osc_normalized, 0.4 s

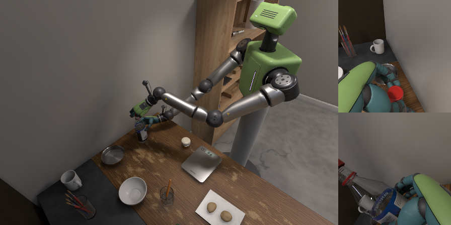R 784 13 117, 58 81 -7, 81 -58 1, 61, tips 15 8 125, 21 84 125, 4 84 125, -12 83 121, -28 83 109. L 794 23 265, 35 -45 -82, -78 -63 1, 27, tips 15 -25 124, 24 -66 125, 6 -69 125, -10 -43 56, -22 -42 50. Camera 621 888 1012, -3 -75 -67, -100 8 -5

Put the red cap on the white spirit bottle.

[0.000, 0.000, 0.000, 0.000, 0.000, 0.000, 0.03, 0.000, 0.000, 0.000, 0.000, 0.000, 0.000, 0.000, 0.000, 0.000, 0.000, 0.000, 0.000, 0.000, 0.000, 0.000, -0.002, -0.002, -0.056, 0.000, 0.000, 0.000, 0.75, 0.000, 0.000, 0.000, 0.000, 0.000, 0.000, 0.000, 0.000, 0.000, 0.000, 0.000, 0.000, 0.000, 0.000, 0.000]
